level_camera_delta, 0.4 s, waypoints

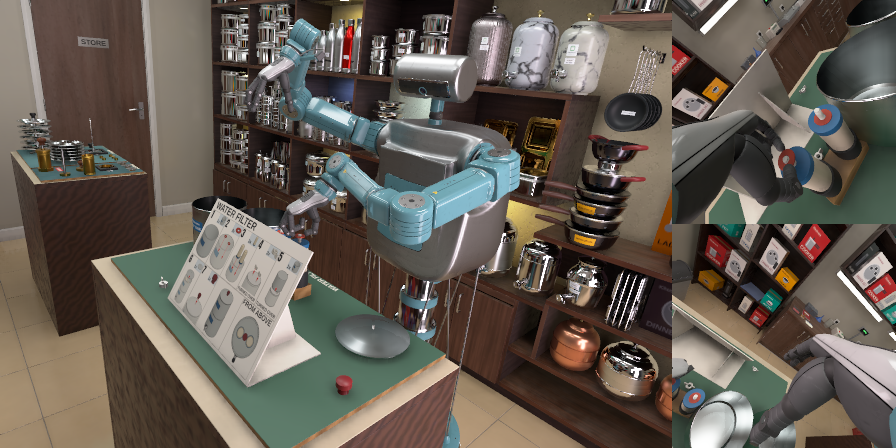R -170 118 1252, 0 100 0, -83 0 -56, 96, tips 15 -12 123, 21 106 124, 4 106 125. L -68 444 1112, -1 100 0, 93 1 36, 14, tips 17 -26 107, 18 -66 109, 6 -45 65. Base. Camera 632, 2 34 94, 100 -7 0

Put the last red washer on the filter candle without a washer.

R500500500 L500511500500500500486t500497499i501506497m500500500 B500500500
